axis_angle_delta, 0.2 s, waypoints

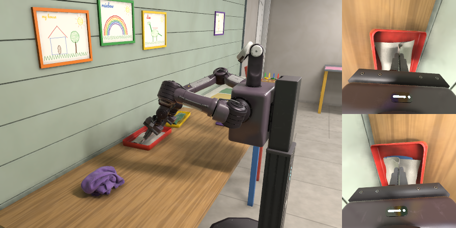R 667 -97 837, 54 6 -84, -83 -10 -55, 3. L 646 97 837, 55 7 -83, 83 10 55, 2. Base. Camera -290 1354 1486, 49 -82 -31, -86 -52 0

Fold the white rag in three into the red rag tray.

right position: -0.4 -0.1 -1.3; rotation: 0.20 -0.98 0.06 0.9; gripper: 0.6
left position: -0.5 0.0 -1.3; rotation: 0.05 -1.00 0.00 1.1; gripper: 0.0
